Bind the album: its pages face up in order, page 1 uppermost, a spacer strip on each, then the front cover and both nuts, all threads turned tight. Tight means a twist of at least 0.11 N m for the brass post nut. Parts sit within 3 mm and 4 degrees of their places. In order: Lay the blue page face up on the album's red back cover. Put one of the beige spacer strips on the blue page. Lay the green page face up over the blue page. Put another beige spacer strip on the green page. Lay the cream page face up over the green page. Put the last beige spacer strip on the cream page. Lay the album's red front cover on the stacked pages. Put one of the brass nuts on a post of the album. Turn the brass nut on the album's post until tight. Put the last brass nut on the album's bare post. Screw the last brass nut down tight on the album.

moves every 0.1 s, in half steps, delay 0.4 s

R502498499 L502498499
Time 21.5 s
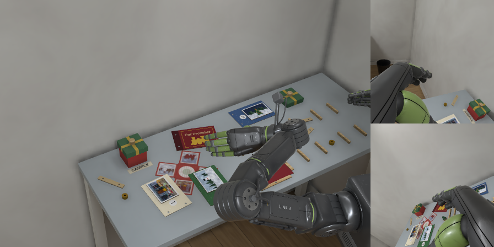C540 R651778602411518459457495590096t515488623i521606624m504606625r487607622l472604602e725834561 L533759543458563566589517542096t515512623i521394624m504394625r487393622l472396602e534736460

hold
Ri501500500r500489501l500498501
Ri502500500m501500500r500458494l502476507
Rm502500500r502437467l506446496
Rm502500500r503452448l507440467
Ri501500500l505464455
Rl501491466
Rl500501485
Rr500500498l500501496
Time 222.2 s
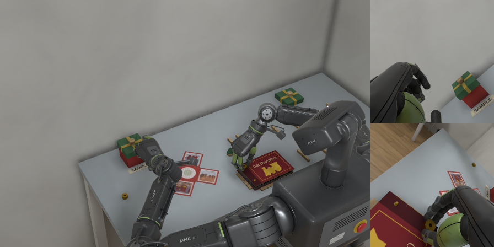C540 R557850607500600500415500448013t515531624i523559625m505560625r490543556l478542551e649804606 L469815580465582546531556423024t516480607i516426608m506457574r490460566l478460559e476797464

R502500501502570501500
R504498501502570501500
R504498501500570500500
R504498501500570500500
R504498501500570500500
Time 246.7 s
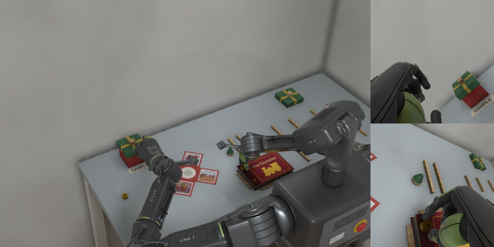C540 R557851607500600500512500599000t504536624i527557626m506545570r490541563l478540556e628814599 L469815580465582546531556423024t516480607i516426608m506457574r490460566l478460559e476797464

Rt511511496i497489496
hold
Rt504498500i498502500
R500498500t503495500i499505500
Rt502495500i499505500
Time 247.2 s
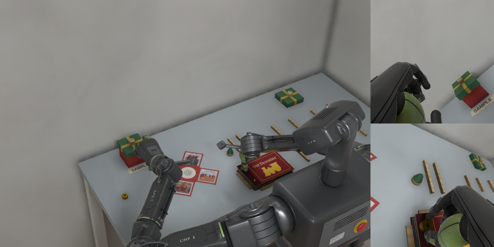C540 R557851607500600500512500599006t511532624i518561626m506545570r490541563l478540556e628814599 L469815580465582546531556423024t516480607i516426608m506457574r490460566l478460559e476797464

Rt497497500i503503500
Rt491500500i509500500
Rt486505500i513496500
Rt488507500i512493500
Rt495508499i505492499
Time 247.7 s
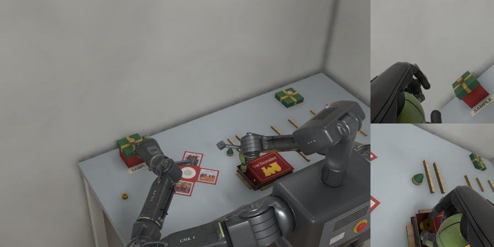C540 R557851607500600500512500599014t516527624i515565626m506545570r490541563l478540556e628814599 L469815580465582546531556423024t516480607i516426608m506457574r490460566l478460559e476797464

Rt504510499i498490498
Rt509512499i493488497
Rt511507500
hold
Rt510506499i495491497
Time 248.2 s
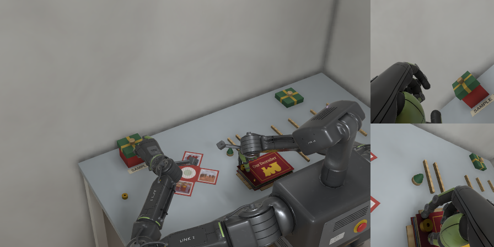C540 R557851607500600500512500599003t501534624i530558625m506545570r490541563l478540556e628814599 L469815580465582546531556423024t516480607i516426608m506457574r490460566l478460559e476797464

Rt509507498i494491496
Rt510508497
Rt510509496i494490495
Rt510511496i495490495
Rt510512496i496489496
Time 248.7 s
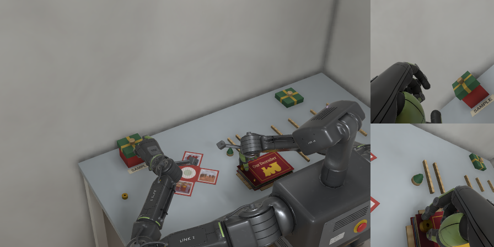C540 R557851607500600500512500599002t506534625i526558626m506545570r490541563l478540556e628814599 L469815580465582546531556423024t516480607i516426608m506457574r490460566l478460559e476797465

Ri497489496
Rt503499500i497501500
Rt502497500i498503500
Rt501495499i499505500
Rt499497500i501504500
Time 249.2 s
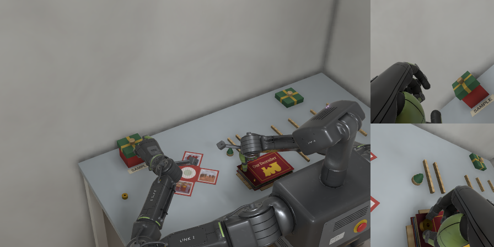C540 R557851607500600500512500599007t513531624i518561626m506545570r490541563l478540556e628814599 L469815580465582546531556423024t516480607i516426608m506457574r490460566l478460559e476797464

Rt493499500i507502500
Rt487503500i512497500
Rt486507500i513494500
Rt491508500i508493500
Rt500509500i501491499
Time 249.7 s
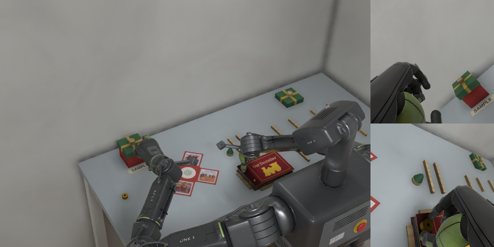C540 R557851607500600500512500599014t515526624i516566626m506545570r490541563l478540556e628814599 L469815580465582546531556423024t516480607i516426608m506457574r490460566l478460559e476797464

Rt508511499i495489497
Rt510512498i493488496
Rt510506499i494491497
Ri495492497
Rt510506498i495492496
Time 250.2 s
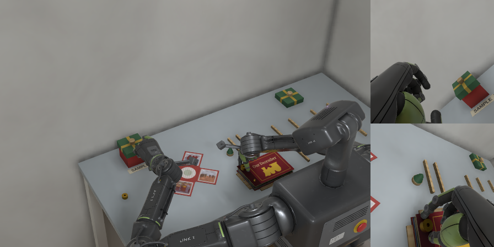C540 R557851607500600500512500599002t501534624i530558626m506545570r490541563l478540556e628814599 L469815580465582546531556423024t516480607i516426608m506457574r490460566l478460559e476797464

Rt511507498i495491496
Rt511508497i494491496
Rt511510497i494491496
Rt511511496i495490496
Rt510512496i497489496
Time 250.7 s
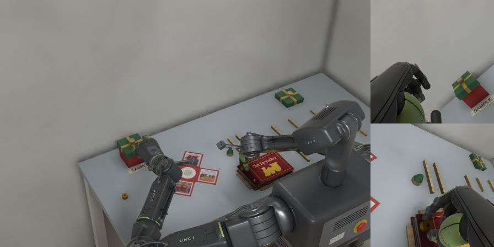C540 R557851607500600500512500599002t506534624i525558626m506545570r490541563l478540556e628814599 L469815580465582546531556423024t516480607i516426608m506457574r490460566l478460559e476797464

hold
Rt503499500i498502500
Rt502496500i498505500
Rt501496500i499505500
Rt496497500i504503500
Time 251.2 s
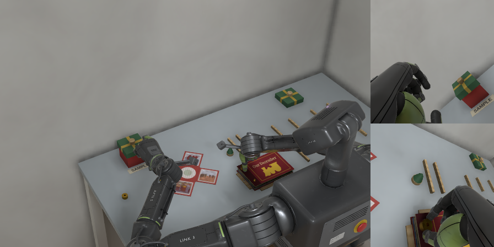C540 R557851607500600500512500599007t514531624i517560625m506545570r490541563l478540556e628814599 L469815580465582546531556423024t516480607i516426608m506457574r490460566l478460559e476797464

Rt489501499i510500500
Rt486505500i514495500
Rt488507500i511493500
Rt497509500i504492499
Rt505511499i496490498
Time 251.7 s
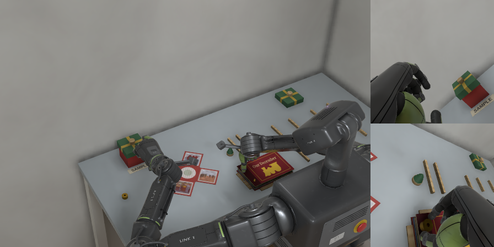C540 R557851607500600500512500599014t513526624i518566626m506545570r490541563l478540556e628814599 L469815580465582546531556423024t516480607i516426608m506457574r490460566l478460559e476797464

Rt510512498i493488496
Rt510507499i494490497
Rt510506499i495491497
Rt510506499i494491497
Rt510507498i494491496
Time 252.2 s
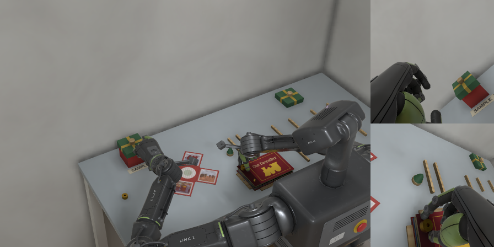C540 R557851607500600500512500599000t503537624i529557625m506545570r490541563l478540556e628814599 L469815580465582546531556423024t516480607i516426608m506457574r490460566l478460559e476797464

Rt511507498i494491496
Rt512508497i495490496
Rt511510497i495489496
Rt510511496i496489496
Rt510512496
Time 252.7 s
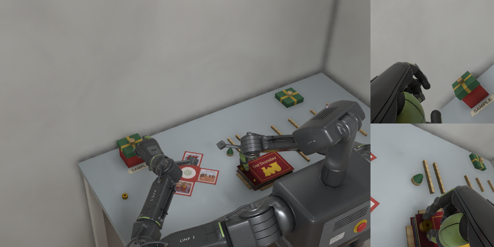C540 R557851607500600500512500599003t506534624i524559626m506545570r490541563l478540556e628814599 L469815580465582546531556423024t516480607i516426608m506457574r490460566l478460559e476797464

Rt505498500i498502500
Rt504496500i499505500
Rt503495500i499506500
R500498500t498497500i502504500
Rt491499500i508501500
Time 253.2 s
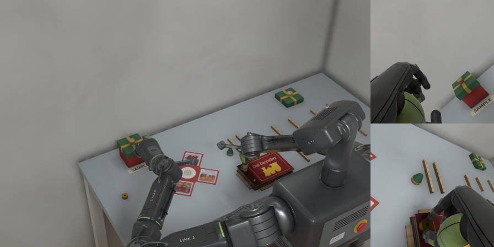C540 R558851607500600500512500599007t513531624i516560626m506545570r490541563l478540556e628814599 L469815580465582546531556423024t516480607i516426608m506457574r490460566l478460559e476797464

Rt486504500i513496500
Rt487507500i513493500
Rt493508500i506492500
Rt502510499i499491498
Rt509512499i494488497
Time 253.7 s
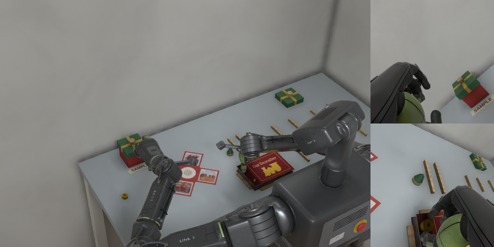C540 R557851607500600500512500599015t512526624i518566626m506545570r490541563l478540556e628814599 L469815580465582546531556423024t516480607i516426608m506457574r490460566l478460559e476797464

Rt510511498i493488496
Rt510506499i495491497
Ri495492497
Rt511506498i495492496
Ri494491496
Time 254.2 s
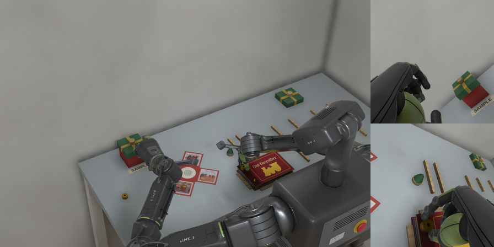C540 R557851607500600500512500599000t503537624i528556625m506545570r490541563l478540556e628814599 L469815580465582546531556423024t516480607i516426608m506457574r490460566l478460559e476797464

Rt511509497i494491496
Rt510510497i494490496
Rt510511496i495489496
R502498499t509512496
Ri499488496
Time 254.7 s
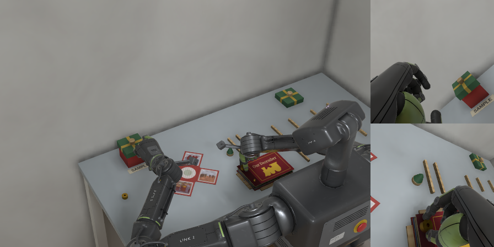C540 R557851607500600500512500599003t507534624i525558626m506545570r490541563l478540556e628814599 L469815580465582546531556423024t516480607i516426608m506457574r490460566l478460559e476797465

Rt502498500i499503500
Rt501495500i499506500
Rt499496500i500505500
Rt494498500i505503500
Rt488502500i511498500
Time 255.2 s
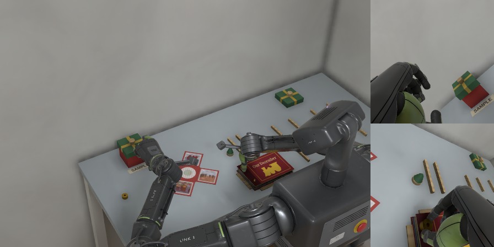C540 R557851607500600500512500599008t516530625i515561626m506545570r490541563l478540556e628814599 L469815580465582546531556423024t516480607i516426608m506457574r490460566l478460559e476797464

Rt486506500i514494500
Rt490508500i510492500
Rt498509499i502492499
Rt506511498i495489497
Rt510512498i493488496
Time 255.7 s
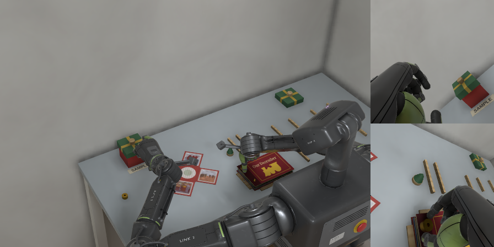C540 R557851607500600500512500599013t507527625i524565626m506545570r490541563l478540556e628814599 L469815580465582546531556423024t516480607i516426608m506457574r490460566l478460559e476797464

Rt510506499i494491497
Rt510506499
Rt510506499i495492497
Rt511507498i495491496
Rt511508497i494491496
